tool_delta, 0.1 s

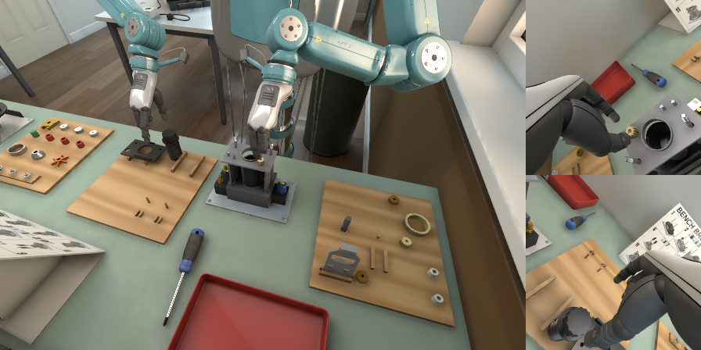R -280 423 553, 0 100 0, -19 0 -98, 57, tips 15 -2 124, 15 96 125, 6 44 74. L 0 373 414, 0 100 0, 28 0 96, 11, tips 15 -28 124, 16 -65 125, 6 -43 74. Base. Camera 567, 0 74 67, 100 -1 0

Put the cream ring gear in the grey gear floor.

R500500500t501500501i500500500m500500500 L476502466500500493510t500509500i500491500m500500500
